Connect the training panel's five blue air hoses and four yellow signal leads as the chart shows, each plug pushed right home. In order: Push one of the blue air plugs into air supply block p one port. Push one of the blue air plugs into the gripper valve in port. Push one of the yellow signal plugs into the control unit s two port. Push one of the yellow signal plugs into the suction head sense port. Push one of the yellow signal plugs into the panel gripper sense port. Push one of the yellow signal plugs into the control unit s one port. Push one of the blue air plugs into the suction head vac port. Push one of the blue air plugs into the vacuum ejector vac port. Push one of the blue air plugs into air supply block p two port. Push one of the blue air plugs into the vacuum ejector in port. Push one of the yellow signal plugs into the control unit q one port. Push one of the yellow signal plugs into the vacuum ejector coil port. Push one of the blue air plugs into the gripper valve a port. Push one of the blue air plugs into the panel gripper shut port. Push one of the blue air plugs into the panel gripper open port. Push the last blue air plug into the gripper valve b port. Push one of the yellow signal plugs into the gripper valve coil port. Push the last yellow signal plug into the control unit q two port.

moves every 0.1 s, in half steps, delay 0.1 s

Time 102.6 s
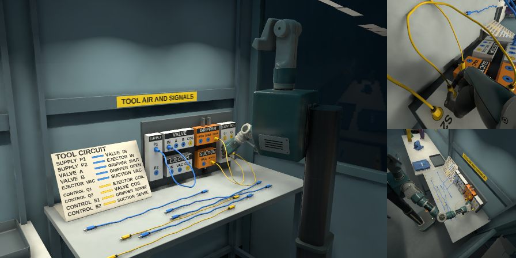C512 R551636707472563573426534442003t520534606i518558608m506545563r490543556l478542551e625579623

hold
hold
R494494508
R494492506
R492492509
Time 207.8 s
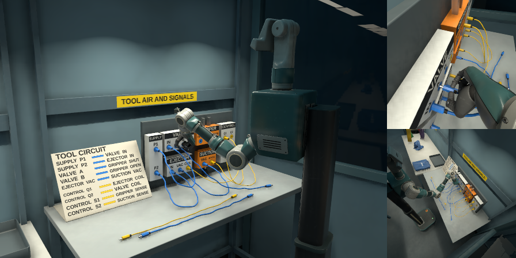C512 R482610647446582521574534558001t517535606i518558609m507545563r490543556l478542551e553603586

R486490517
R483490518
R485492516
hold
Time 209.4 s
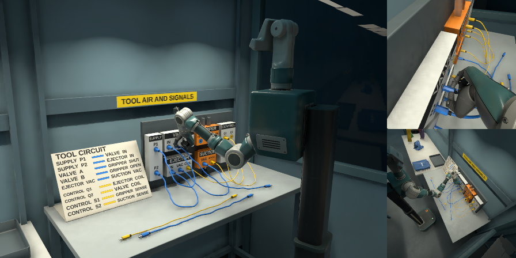C512 R481609649446582521574534558001t517535606i518558610m507545563r490543556l478542551e552602587

R502498494t500499500i500502500
R503494492t499498500i500503499
R512478482t500497500
R535466473498498499500t500493501i499508499m500499503r500498502l500499502e516508505
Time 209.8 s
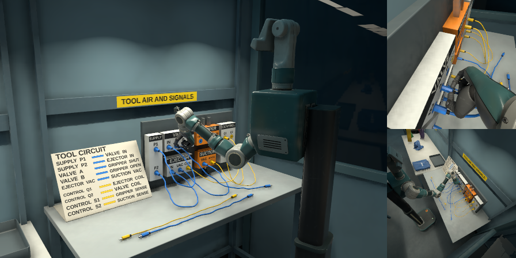C512 R482609648446581521574534558004t517534607i518560610m507545563r490543556l478542551e552602587

R570470470499492494500t500493501i499508499m500499506r500499504l500499503e537524505
R600490475496482485500t500496500i499505499m500500506r500497505l501498505e534538470
R619522487491468475500m500500506r500499506l501499503e526542443
R622542497485458464500m500499505l501498503e525536444
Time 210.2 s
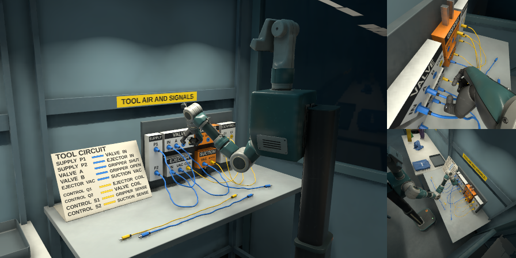C512 R495604643449584516572531562015t517526607i517568608m507544568r490541560l478541554e557607584

R622550504484454458500r500501503l501499503e525528459
R619550505484452458500m500500502r500500502e532524471
R620550503487452458500r500500502l500500502e549526484
R621550501490452457500e573530498
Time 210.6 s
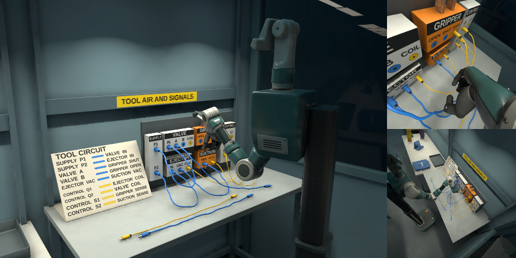C512 R521614643472596493555522581014t517526607i517568608m507543573r490540565l479539558e563614575

R624550501497452457500e600534501
R623552502502452461500e623534495
R621556501509452465500e642528481
R620558503513454470500e658516468
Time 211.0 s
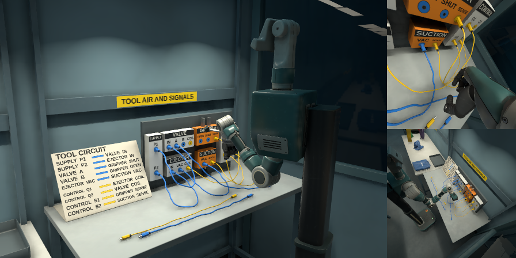C512 R549625644506599486528512595014t517526607i517568608m507544574r490540566l478539559e584621574

R619562505515456474500e672498461
R617566508517456478500e671482452
R616572510516458479500e658468446
R612570509512462482500
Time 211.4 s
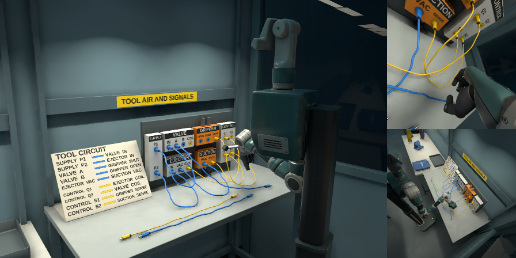C512 R575639646529596503496499600014t517526607i517568608m507544574r490540566l478539559e619621566

R602564510508470484500
R587556510504480486500
R569546508503490492500
R547532505
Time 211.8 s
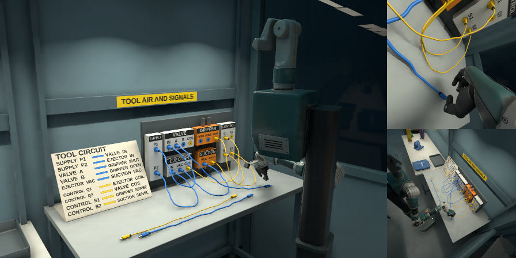C512 R598652649538591516472495596014t517526607i517568608m507544574r490540566l478539559e643612557

R522514503
hold
hold
hold
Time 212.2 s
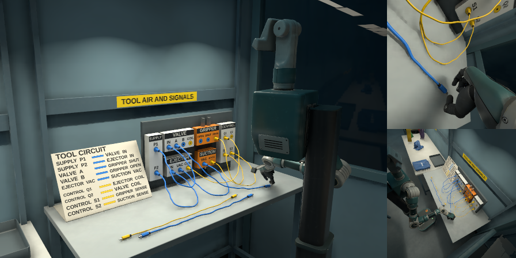C512 R604656650539591517471494596014t517526607i517568608m507544574r490540566l478539559e647610555

hold
hold
R497500498
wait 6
R497504501503500492500
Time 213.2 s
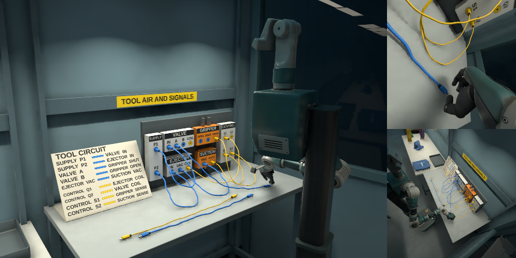C512 R604656650539591517471494596014t517526607i517568608m507544574r490540566l478539559e646610555

R494508501503500485500
R493510500504502483500
R493510500504502483500
R493512500505500482500
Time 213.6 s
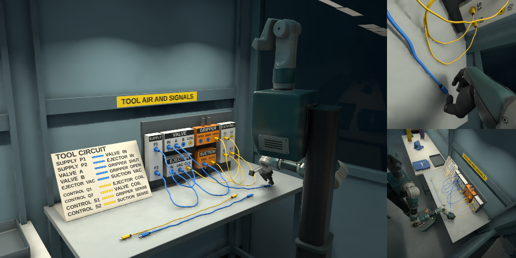C512 R603658651546587519471495596014t517526607i517568608m507544574r490540566l478539559e643612556

R494512501505500482500
R494514501505502484500
R494518501503502488500
R496520499503500492500
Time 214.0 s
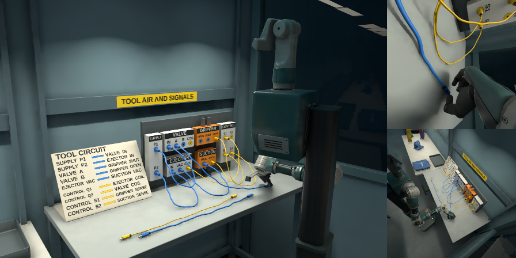C512 R603660651557579521472495596014t517526607i517568608m507544574r490540566l478539559e639614557

R497520498
R499520497500500500500e501500506
R499514497
R501510498t502500500
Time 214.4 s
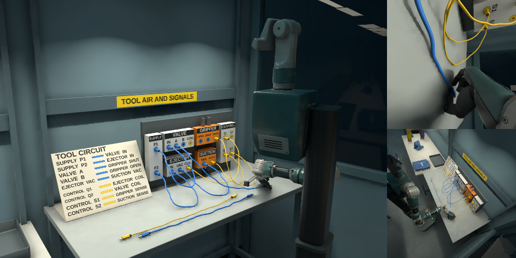C512 R602664651560577522472495596014t515526606i517568608m507544574r490540566l478539559e637615558

R501510498
Rt503500501
hold
Rt503502501i500497500
R501506498t503504501i501495500
R501502498t502504501
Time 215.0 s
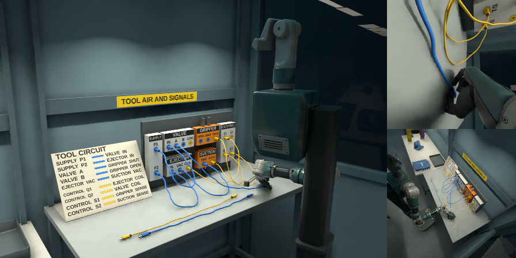C512 R602664652559577522472495596014t515527606i517567608m507544574r490540566l478539559e638615558

R499500497i500495500
R499500497i501495500
Rt502502500i501495500
Rt502503500i501495500
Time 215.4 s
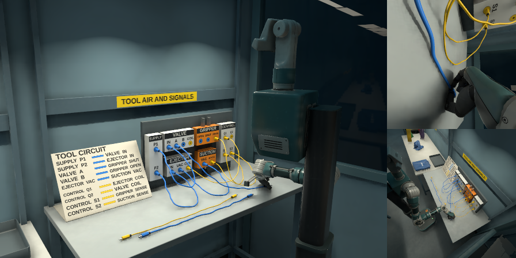C512 R602664652559577522472495596007t516530606i518561608m507544574r490540566l478539559e638615558

Rt501503500i500495500
Rt501501500i500498500
Rt501506497i501494497m500500499r500500499l501500499
Rt503514493i503488492m500500497r500500497l501500498
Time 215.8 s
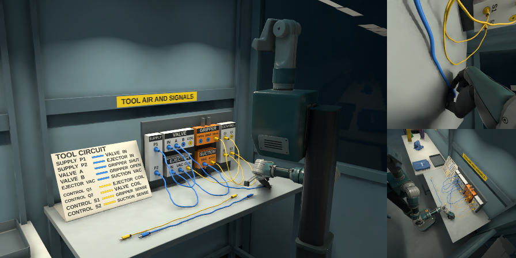C512 R602664652560577522471495596004t517532606i518558608m507544574r490540566l478539559e638615558

R499500497t503519489i504482488l501500497
R499498497m500500497r500500497
R499496497t502520488i502481487m500500497r500500497l501500497
R499492497t502516491i503484490m500500497r500500497
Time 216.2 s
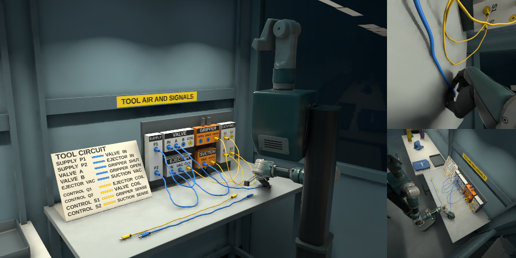C512 R602664651559577522472495596002t518533606i519558608m507544570r490540562l479539556e638615558

R498490499t501512494i502487493m500500497r500500497l500501498
R500492500t501509495i502490494m500500497r500501497l500500498
Rm500500497l500500498
Rm500500497r500501498l500501498
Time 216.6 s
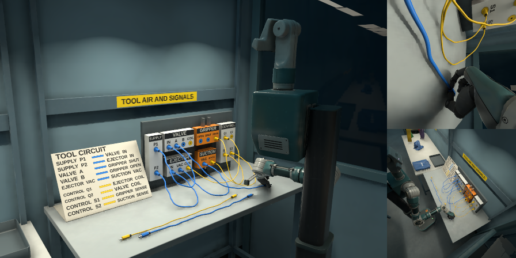C512 R602663652559577522472495596002t517533606i521557608m507544566r490541559l479539553e638615558

hold
Rm500501498r500501498
hold
R499498497r499501499l500501499
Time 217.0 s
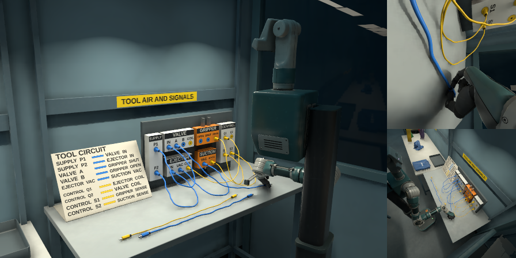C512 R602663652560577522472495596003t518533607i519558608m507545563r490542557l479541551e638615558

R499478497
R497454498500496500500
R483436501498482496500
R468426501496466492500
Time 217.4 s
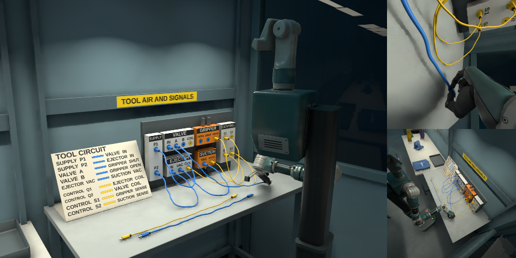C512 R602656652559577523469495595003t518533607i519558608m507545563r490542556l478542551e639614558

R453428502493452488500e550462548
R443438503492444487500t501510495i501489494r500501500e551454560
R432442508492440487500t501512493i502487492e541452575
R420442512492438487500t502514492i503485491
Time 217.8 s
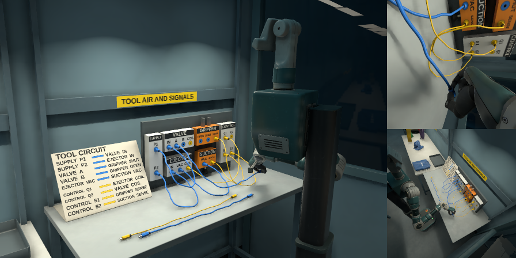C512 R591642653554574540437504577003t518533607i518558608m507545563r490543556l478542551e648607567

R408440516492438487500t502517490i504484489
R399438519492440487500t502518489i504482488
R393438520492440490500t502520487i505480486
R393438520492440490500
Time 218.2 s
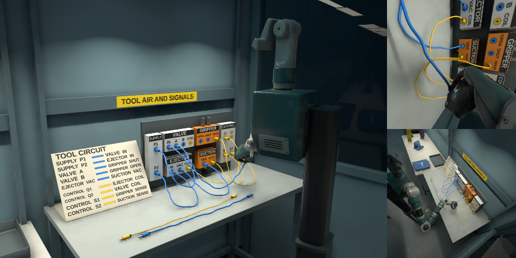C512 R571629657539572558410515542003t518533607i518558608m507545563r490543556l478542551e650597588

R399440522491438489500
R406446522491438489500
R420454524491438489500
R434462523491440489500
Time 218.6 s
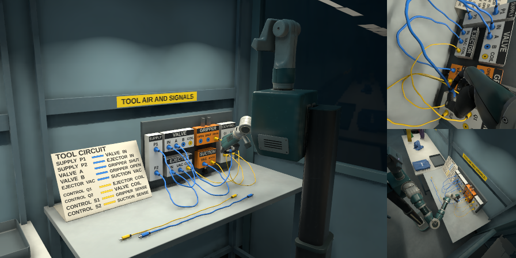C512 R549617662518573566403526497003t518533607i518558608m507545563r490543556l478542551e643584611

R447472525492440490500
R456482526492440490500e463478533
R461488541492448490500e449500526
R458490556493458493500e430514526
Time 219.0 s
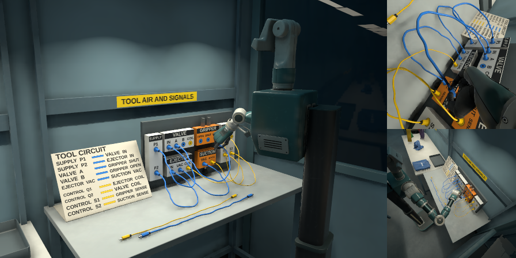C512 R538613668496576565417533456003t518533607i518558608m507545563r490543556l478542551e635574621

R462494554496472495500
R474496540
R486496522500496500500t501519488i504481487
R496496509t500515491i503485490m500500499r500501499l500501500
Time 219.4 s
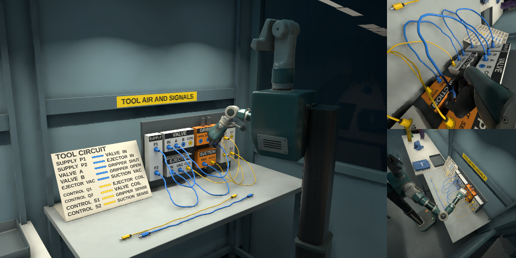C512 R531612679488578562426535442003t518533607i518558608m507545563r490543556l478542551e623577626

R499498502t500510494i503488493m500501499l500501499
Rt500509495i502490494
hold
Ri495492495m500500501l500499501
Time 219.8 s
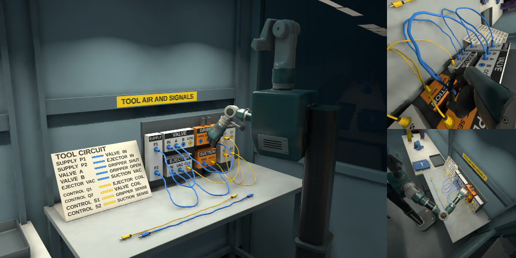C512 R530612680487578561427534441002t515534606i524557608m507546562r490544555l478542550e621577626

hold
Rt503508496i500489493
R502498497
R503496495
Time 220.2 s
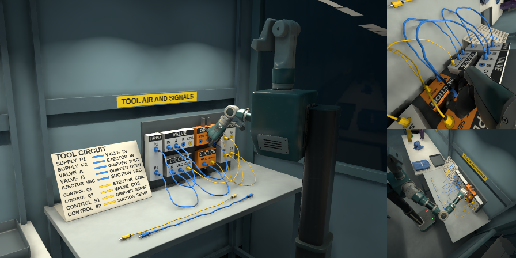C512 R530612680487578562427534441003t517534607i518558609m507546563r490544555l477542551e621577626

hold
hold
hold
hold
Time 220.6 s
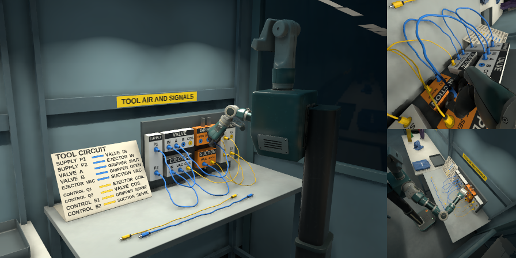C512 R531612680487578562427534441003t517533607i518558608m507546563r490544555l477542551e621577626

hold
hold
hold
hold
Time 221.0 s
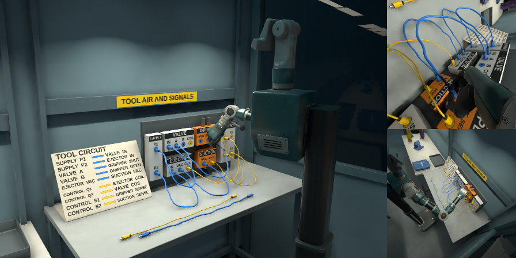C512 R531612680487578562427534441003t517533607i518558608m507546563r490544555l477542551e621577626

R501498498
R496494502498500499500
R490488508495500497500
R486488510493500496500
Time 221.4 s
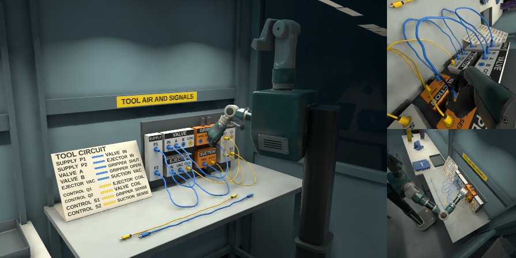C512 R530611680488578561427534441003t517533607i518558608m507546563r490544555l477542551e620577626

R486488507494500494500
R489490505
R493492507
R495498504
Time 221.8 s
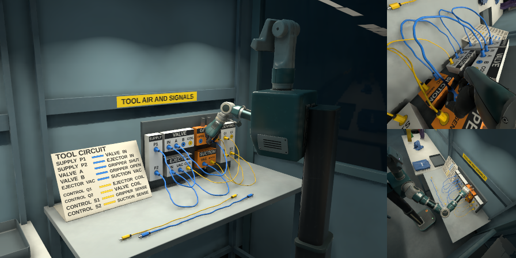C512 R527609683490581558428534440003t517533607i518558608m507546563r490544555l477542551e614577628

R496498502
R497496501506498506500
R497494501512494511500
R498494499511496509500
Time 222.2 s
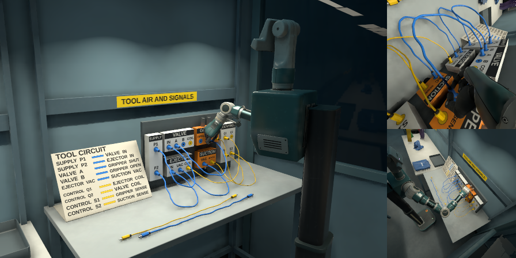C512 R526609684488579560428534440003t518533607i518558608m507546563r490544555l477542551e613577628

Rt499509496r500499500l501500500
R498498499502500501500t500511494i503487492
Rt500513493i503486491
R498498499502498501500t501516491i504483489m500499500
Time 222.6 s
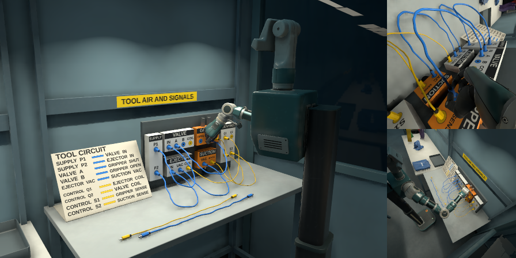C512 R526609684484577562428534440003t518533607i518558608m507546563r490543556l478542551e615577627

R499496502512494510500t501518489i504482487
R498496503523490520500t501520488i504480486
R497494505522490517500
R493492507512494511500i504480486
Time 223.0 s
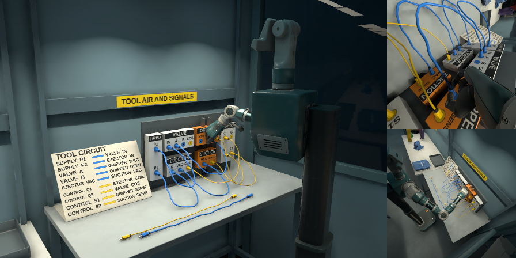C512 R526608685475568569428534440003t518533607i519558608m507545563r490543556l478542551e620578626

R488492514
R487496516
R488496514
hold
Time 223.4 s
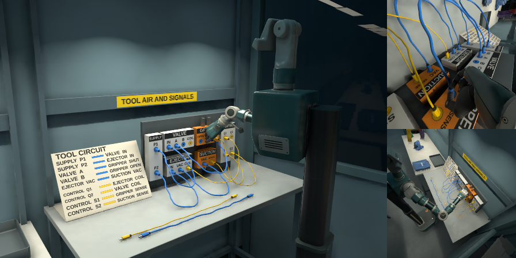C512 R524608686472565570428534440003t518533606i519558608m507545563r490543556l478542551e620579625

hold
hold
hold
R504498498
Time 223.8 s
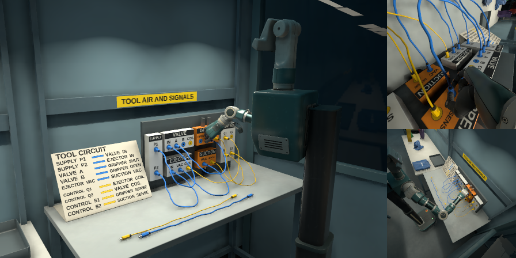C512 R524608687472565570428534440003t518534606i519558608m507545563r490543556l478542551e619579625

R509498489
R508498488
R508498488
hold
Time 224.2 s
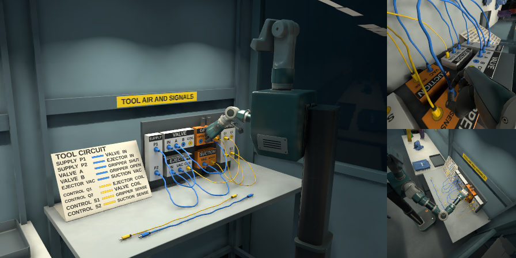C512 R524608686472565571428534440002t517534607i518558609m507545563r490543556l478542551e621579625

Ri505479484
hold
hold
hold
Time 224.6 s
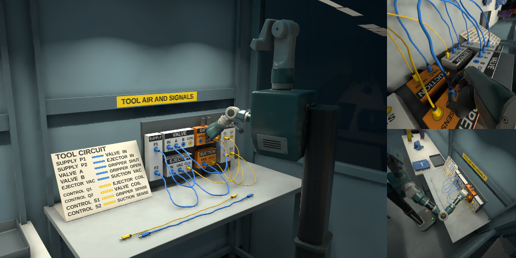C512 R524608686472565571428534440002t515534607i518557609m507545563r490543556l478542551e622579625

hold
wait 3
R503498492t503513493i503486490
R502498494t501503499i501496498
Rt500499500i500501500
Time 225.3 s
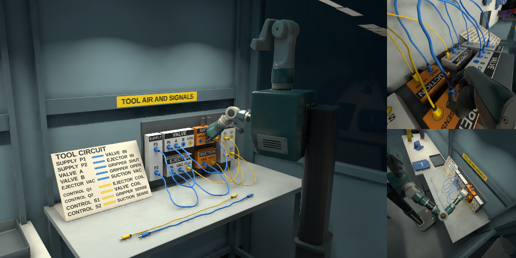C512 R525608686472565571427534440002t515534607i519557609m507545563r490543556l478542551e622579625

R502496494t499498500i499502500
R510482485t500498500
R520466470500504500500t500497499i500502499
R539464449497518505500t500494500i499508499m500499503r500499502l500499501
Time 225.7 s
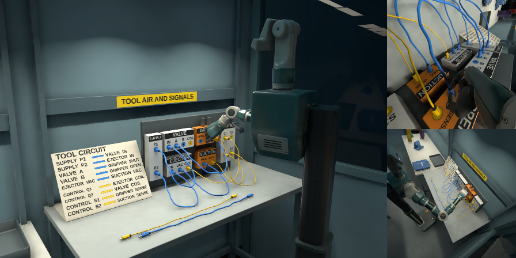C512 R525606685472565570428534440005t515532607i518560609m507545563r490543556l478542551e623578625

R549472429492534512500t501494501i499508499m500499507r500498506l501498505
R555486417488548514500t501497500m500498507r500498506l501499504e582474470
R554502411487554516500t502500500m500500506r500497504l501498504e570498460
R554526411486556517500m499500505r500499505l500499504e555538443
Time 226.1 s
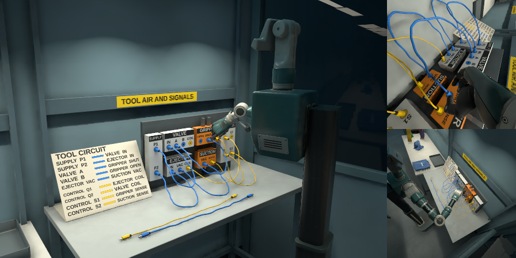C512 R536601672484567572414526456014t516526607i517568608m507543569r490541561l478540554e638572621

R557544413486558517500r500501503l500500504e542574422
R560556417486558517500r500501503e532596401
R561564418485558516500i500499500e521602385
R559572422485558516500e512598373
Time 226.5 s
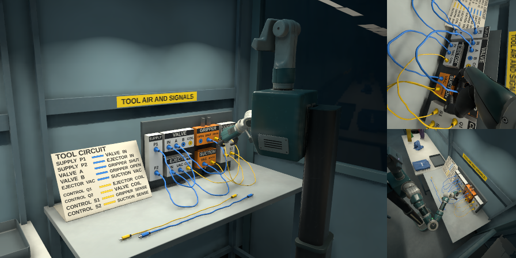C512 R548609653503573568401511493014t517527607i517568608m506543574r490540565l478539559e648585605

R554576426486560514500e503588365
R549582429486558514500
R543586435486558514500
R540590443487558516500
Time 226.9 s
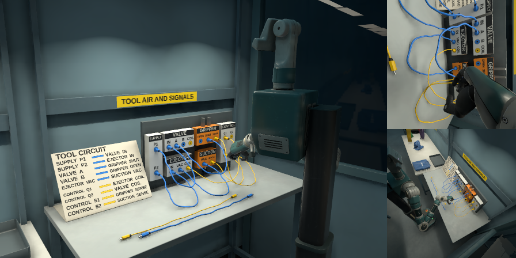C512 R561625638520582554406500534014t517527607i517568608m506543574r490540566l478539559e649603577

R537592448487556516500
R535590451489546512500
R531586456492534509500e492502418
R525572466495518504500e514488461
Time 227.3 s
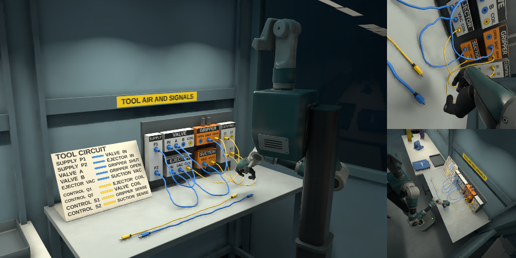C512 R570644626528589536427495568014t517527607i517568608m506543574r490540566l478539559e643612548

R518556476497508501500e517486482
R509530487e509492489
R500510493e503498495
hold
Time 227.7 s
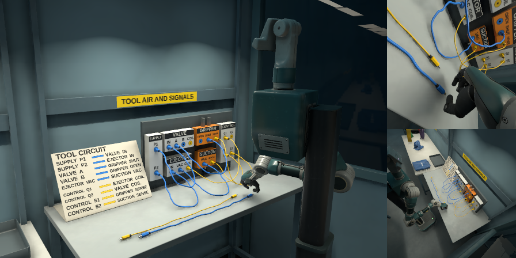C512 R574656621529590531434495575014t517527607i517567608m506543574r490540566l478539559e645610542

hold
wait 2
R497500501
R496500502
hold
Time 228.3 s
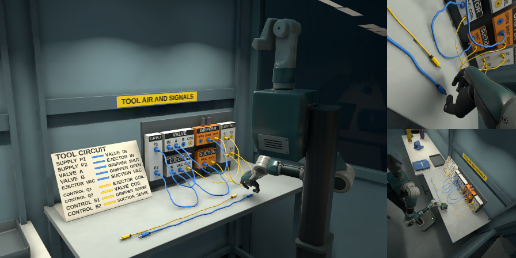C512 R574657621529590531434495575014t517527607i517567608m506543574r490540566l478539559e645610542

hold
hold
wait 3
R494504494506500494500e503502507
R489508491512498489500e501502513
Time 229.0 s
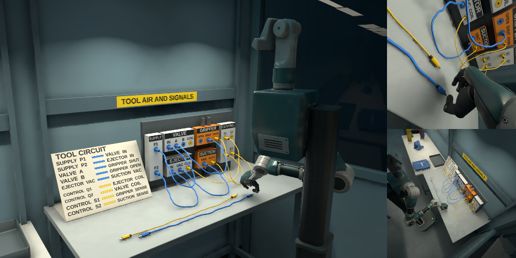C512 R574657621530590532434495575014t517527607i517567608m506543574r490540566l478539559e645610542

R489510488514498486500e493506503
R491510489515498484500e484508492
R492512487515500484500e488508499
R492514487514500486500e496504514
